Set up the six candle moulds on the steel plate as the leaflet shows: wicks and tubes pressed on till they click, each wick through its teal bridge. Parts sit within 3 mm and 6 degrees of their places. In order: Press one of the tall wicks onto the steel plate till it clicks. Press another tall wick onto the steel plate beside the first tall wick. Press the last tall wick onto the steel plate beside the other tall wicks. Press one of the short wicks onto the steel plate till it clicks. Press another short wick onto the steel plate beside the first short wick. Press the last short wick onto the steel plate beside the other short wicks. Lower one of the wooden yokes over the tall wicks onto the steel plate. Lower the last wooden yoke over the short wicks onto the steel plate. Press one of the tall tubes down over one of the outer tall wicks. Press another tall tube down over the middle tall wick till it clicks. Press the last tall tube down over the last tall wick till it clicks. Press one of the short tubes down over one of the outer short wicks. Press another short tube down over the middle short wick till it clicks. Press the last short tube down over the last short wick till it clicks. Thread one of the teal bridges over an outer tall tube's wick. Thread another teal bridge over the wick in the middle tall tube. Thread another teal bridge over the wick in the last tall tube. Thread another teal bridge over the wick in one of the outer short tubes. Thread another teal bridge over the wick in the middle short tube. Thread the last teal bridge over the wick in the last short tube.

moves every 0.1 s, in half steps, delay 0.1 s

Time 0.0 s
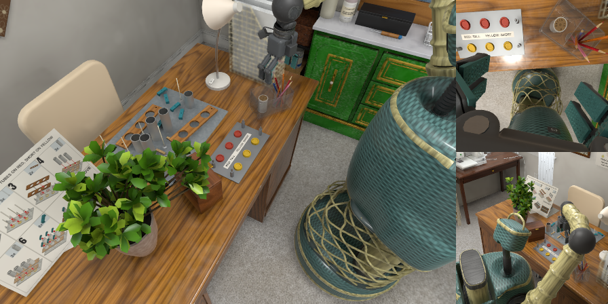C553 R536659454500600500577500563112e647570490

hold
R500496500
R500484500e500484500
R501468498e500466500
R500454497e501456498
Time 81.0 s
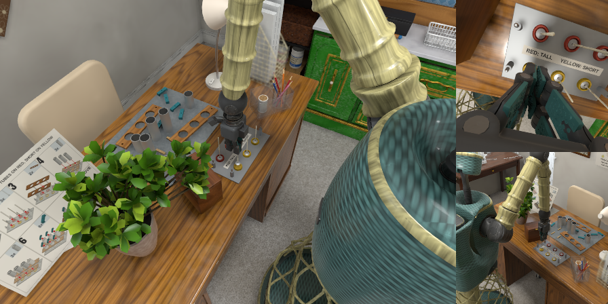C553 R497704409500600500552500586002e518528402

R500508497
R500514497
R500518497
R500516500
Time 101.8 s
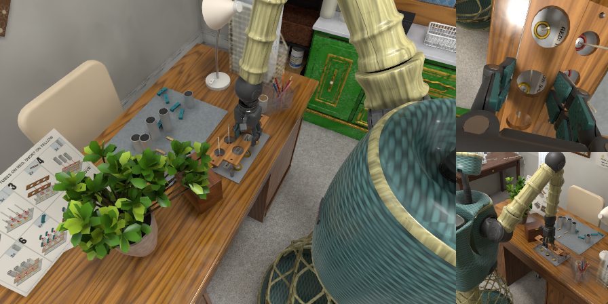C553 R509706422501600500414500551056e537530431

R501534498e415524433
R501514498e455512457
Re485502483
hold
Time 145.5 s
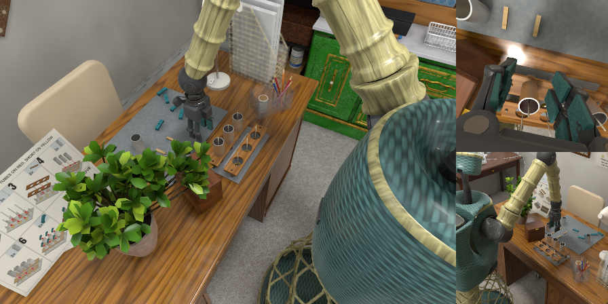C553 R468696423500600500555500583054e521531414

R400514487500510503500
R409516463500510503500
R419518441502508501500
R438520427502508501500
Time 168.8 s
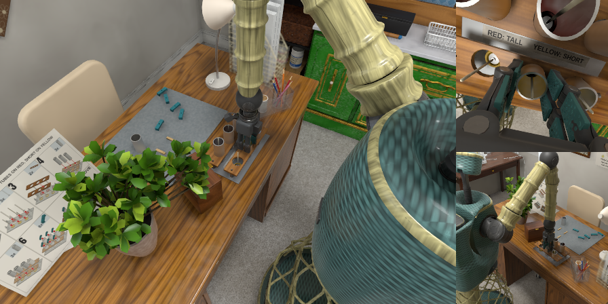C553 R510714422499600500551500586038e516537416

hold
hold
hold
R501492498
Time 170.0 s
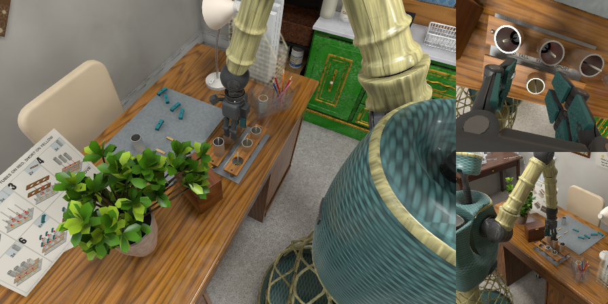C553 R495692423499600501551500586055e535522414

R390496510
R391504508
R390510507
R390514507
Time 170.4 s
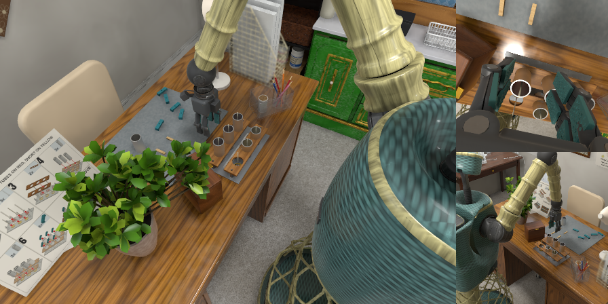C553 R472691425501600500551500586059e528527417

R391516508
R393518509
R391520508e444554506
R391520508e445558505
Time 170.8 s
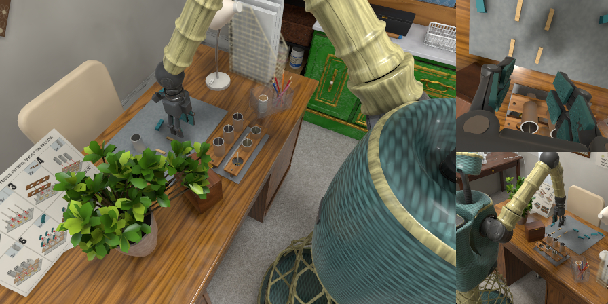C553 R448694427501600500552500586059e515538418

R391522508e445560502
R393522507e444562499
R393522507e446566498
R397524507e447570496
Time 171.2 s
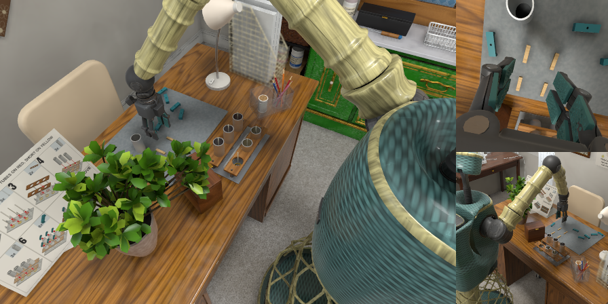C553 R424698428501600500551500586059e503551418

R405524507e451568494
R425522507e461556494
R452518503e474540497
R476512501
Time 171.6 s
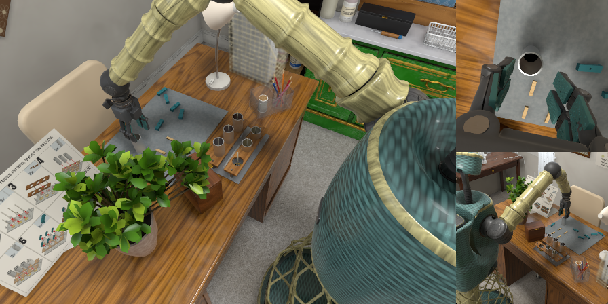C553 R404703430501600499551500586059e492566418

hold
R500502500
hold
hold
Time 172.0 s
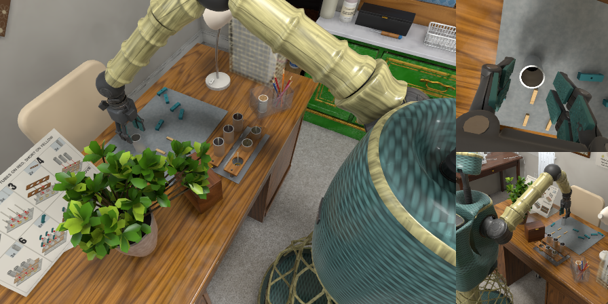C553 R401705430500600500551500586059e491569417

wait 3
R502500501
hold
R500500500
hold
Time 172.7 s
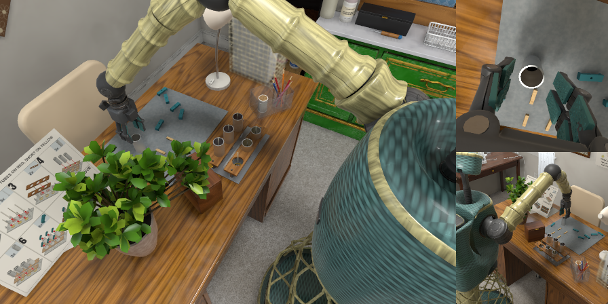C553 R401705430500600500551500586059e491569418

hold
R501506498
R503516500
R503528500
R501536498
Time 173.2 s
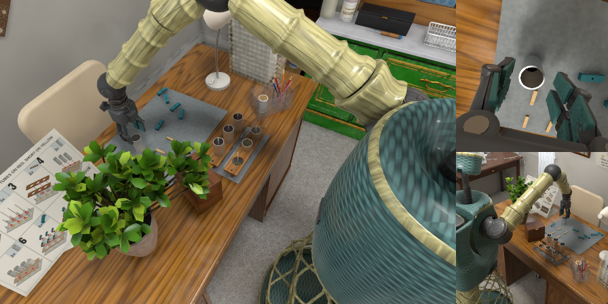C553 R401707430500600500551500586059e490570418

R501530498
R501520498
R500508500
hold
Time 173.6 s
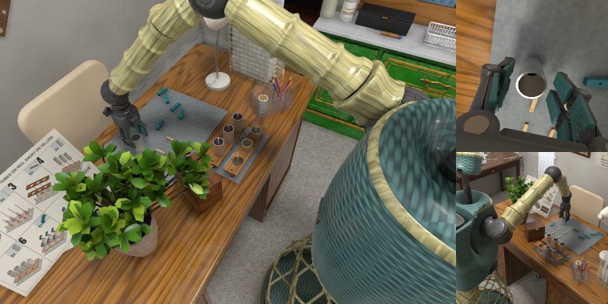C553 R401713430500600500551500586059e488573418

hold
R500500497500500500460
R500500497500500500460
R500498500500500500460
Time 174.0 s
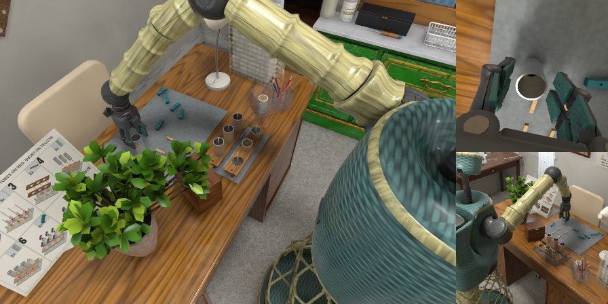C553 R401714430500600500551500586058e488574418

R500500500500500500462
hold
hold
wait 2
R501484498
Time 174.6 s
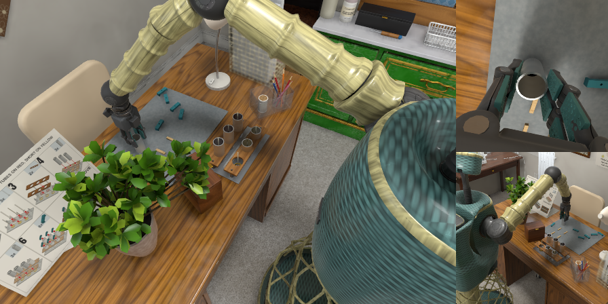C553 R401714430500600500551500586038e488574418

R507466498
R532444492
R558436485
R576436481
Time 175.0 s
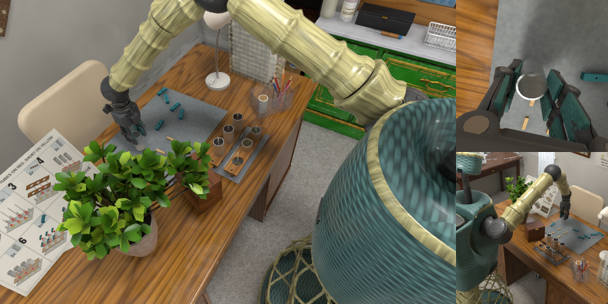C553 R404707430500600500551500586038e491567417

R586444479
R591452478e559422496
R594456478e561428497
R597458478e560430492
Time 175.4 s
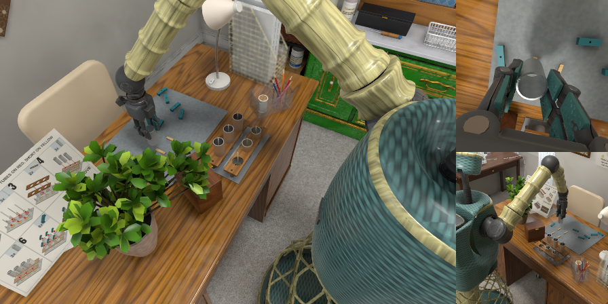C553 R422695425499600500551500586038e503549415

R598460476e560432489
R598464476e561438487
R598466476e562442486
R600466477e564444487
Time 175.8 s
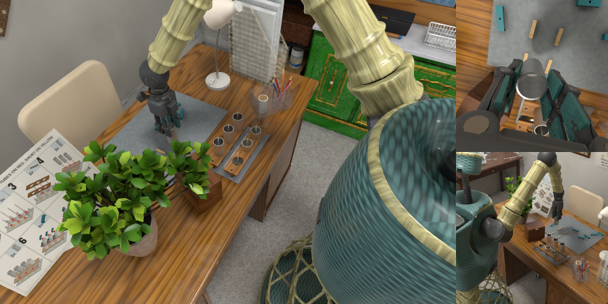C553 R440687421499600500551500586038e517534413

R600466477e565444485
R601468476e566448484
R600472474e566452481
R601476476e566456481
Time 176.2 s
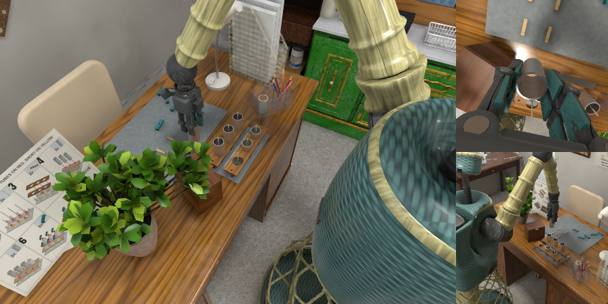C553 R465680415499600500551500586038e531522409

R604482475e562462480
R602496474e551468481
R598512476e532480482
R579542481e490500487
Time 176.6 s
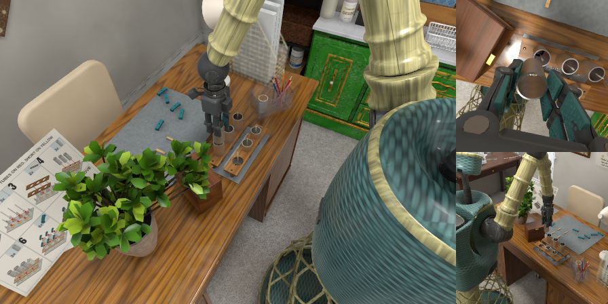C553 R487676410499600500551500586038e544513405

R558568485e448522492
R529582492e418540496
R510580497e412548499
R503558500e432540499
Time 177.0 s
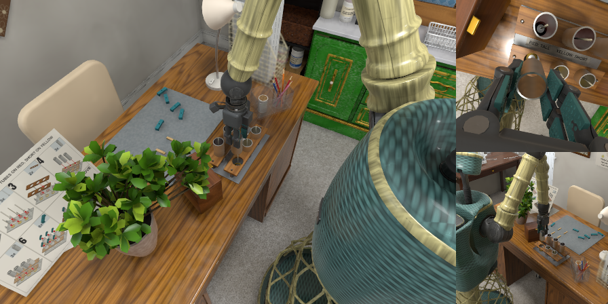C553 R500689407500600500551500586038e535517403

R501534498e459526500
R501514498e483512499
Re494504498
R500500500
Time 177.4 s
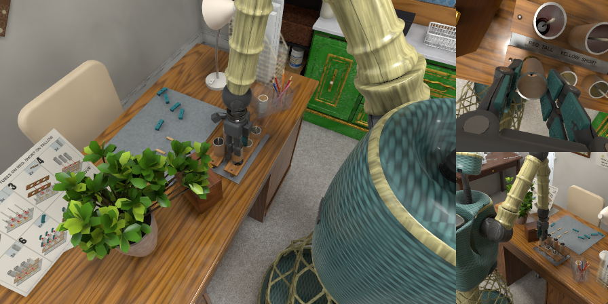C553 R500698407500600500551500586038e525523403

hold
hold
hold
R501506498
R502516497
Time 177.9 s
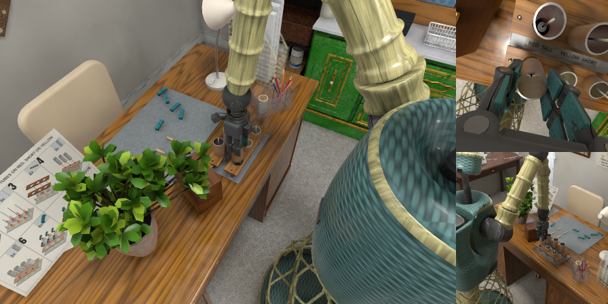C553 R500699407500600500551500586038e525523403

R502522497
R501520498
R500514500
R501510498
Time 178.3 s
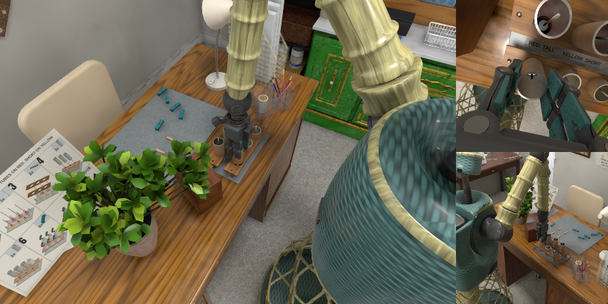C553 R500702407500600500551500586038e520527403

R501510498
R501512498
R500512500
R500512500
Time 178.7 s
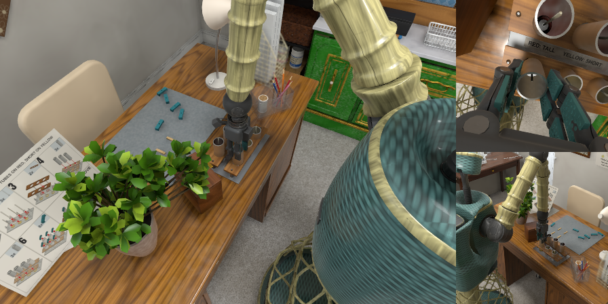C553 R500704406500600501551499586038e518528402

hold
hold
R500504500
R500494500
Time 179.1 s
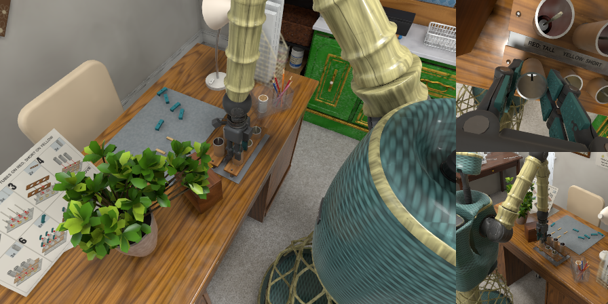C553 R500704406500600501551499586038e518528401

R500478500
R501466498
R502474497
R500490497
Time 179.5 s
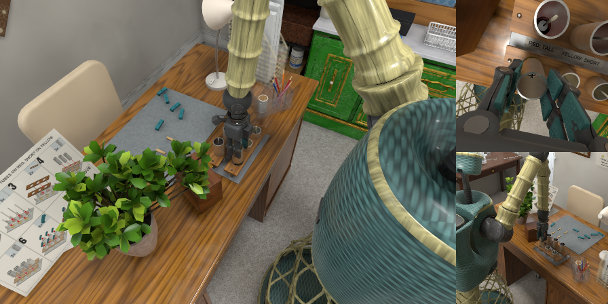C553 R500700407500600500551500586038e523524403

hold
hold
R500498500
hold
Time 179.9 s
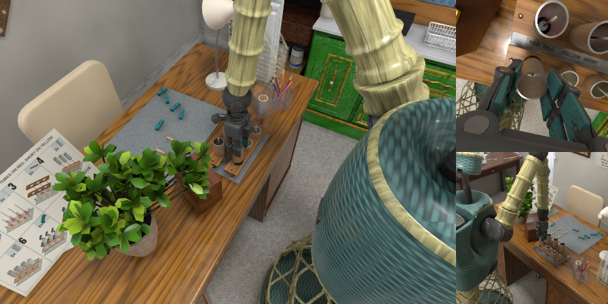C553 R500699406500600500551500586038e524524402

R500500500
R500508500
R500514500
R500518500
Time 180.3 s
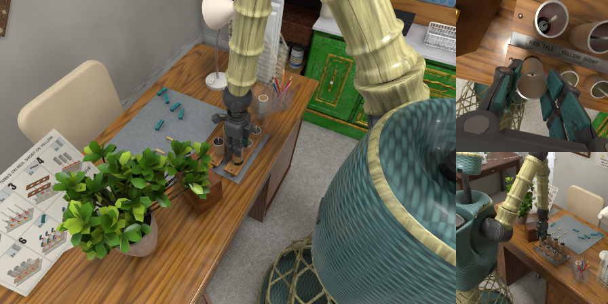C553 R500699406500600500551500586038e524524403

R501520498
R501516498
R500510500
R500508500
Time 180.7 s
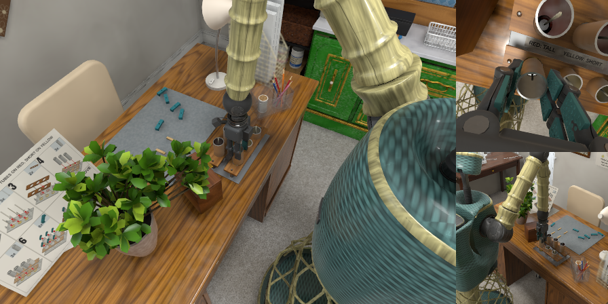C553 R500703406500600500551500586038e519527403

R501508498
R501506498
hold
hold
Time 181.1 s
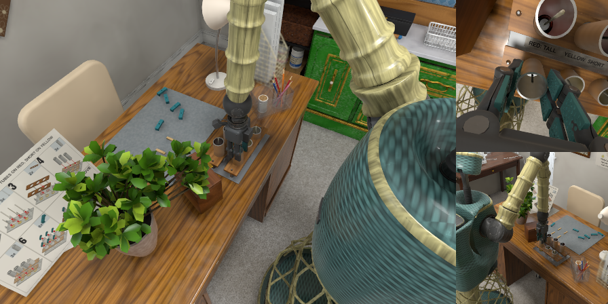C553 R500705406500600500551500586038e517529403

hold
R500512500
R500526500
R500530500
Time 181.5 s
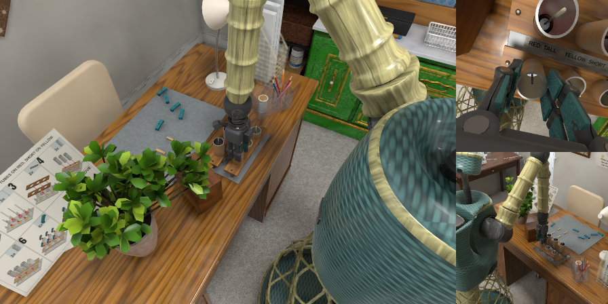C553 R501707406500600500551500586038e516530403

R500526500
R500520500
R498514499
R498510499
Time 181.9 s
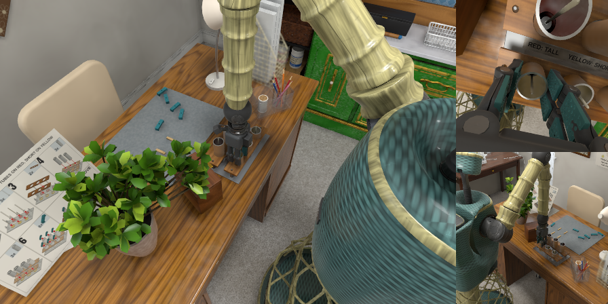C553 R500712407500600500551500586038e511535403

R500508500
hold
hold
hold
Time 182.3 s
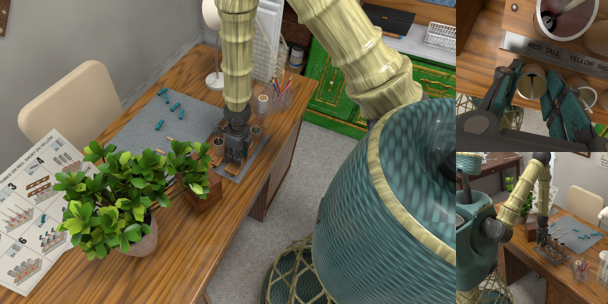C553 R500714407500600500551500586038e509537403

R500506500
R500512500
R500514500
R500516500
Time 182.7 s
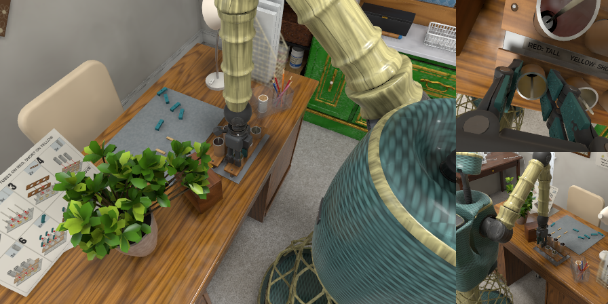C553 R500714407500600500551500586038e508537404

R500518500
R500520500
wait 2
R500514500
R500508500
R500506500
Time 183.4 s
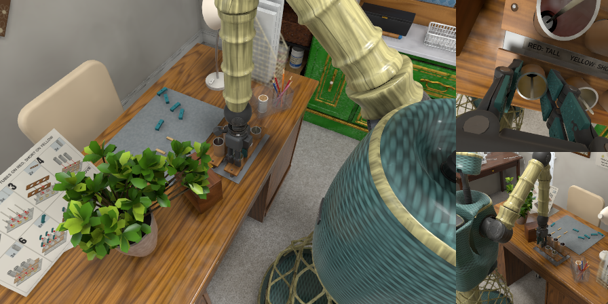C553 R500714407500600500551500586038e508537404

R500504500
hold
hold
R498498499
R498496499
R500494500
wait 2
R500494500500500500516
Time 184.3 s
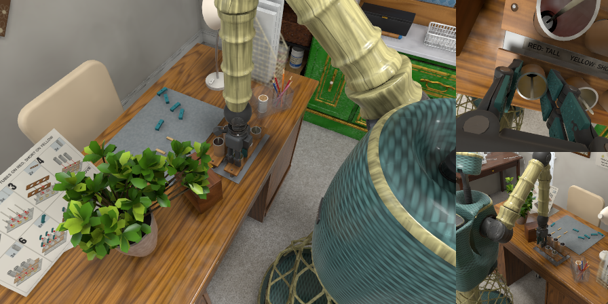C553 R500714407500600500551500586038e508537403

hold
hold
hold
R498492499
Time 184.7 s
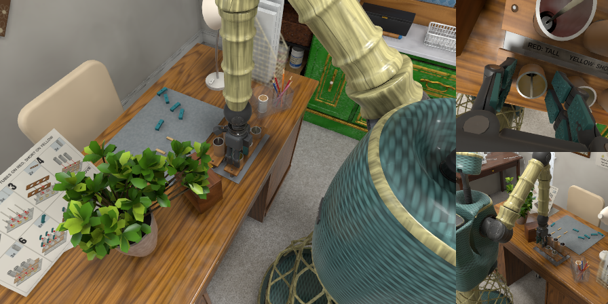C553 R500714407500600500551500586054e509536403

R498476499
R493452505
R483430515500498500500
R459428532500496500500e578452527
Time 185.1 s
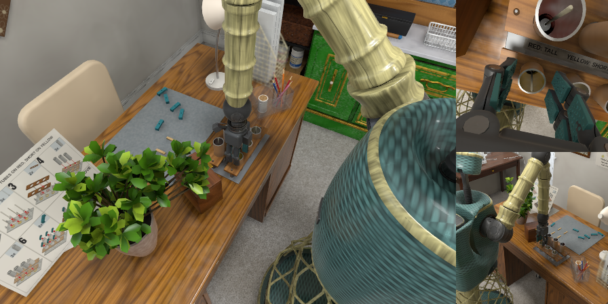C553 R500708407500600500551500586054e515531403

R434446547501494498500e559476545
R415470552501492498476e526504551
R403490551500492500500e498522547
R396500540500492500500
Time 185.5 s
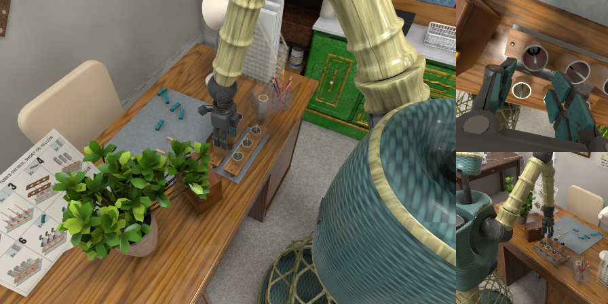C553 R487696416500600500548500588053e527525412

R393506525500492500500
R390510512500490500500
R390516500502490501500
R392520491500490503500
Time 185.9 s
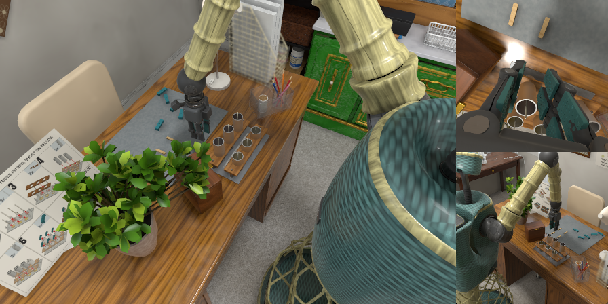C553 R464697422501600500542500591030e520534418

R394520482500490503500
R395522475500490503500e444552494
R398526467502492501500e442556490
R401532464500492500500e440560483
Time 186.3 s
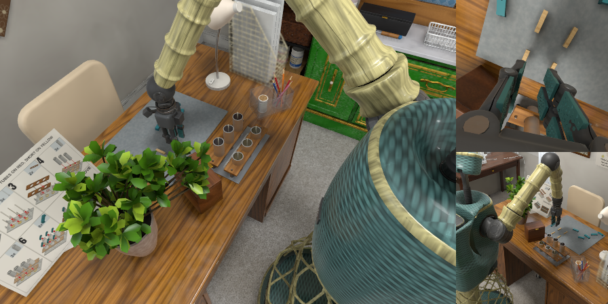C553 R440701419501600500535500594030e508545417

R402538463499492502500
R412546463500492503500
R427552467500494503500
R447550476
